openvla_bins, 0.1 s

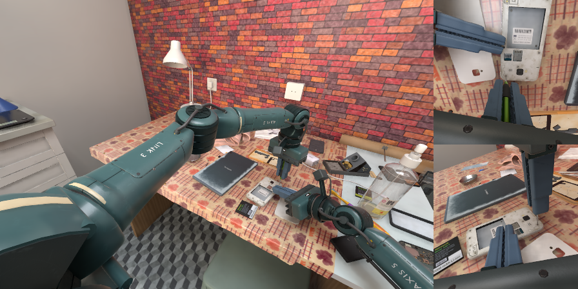R 197 146 577, -50 -11 86, 85 -27 46, 1. L 224 100 615, 1 86 51, -59 -41 70, 11. Base. Head 35 30. Camera 456, 0 -86 -51

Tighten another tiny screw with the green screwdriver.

127 129 129 128 128 128 0 128 128 128 128 128 128 0 128 128 128 128 128
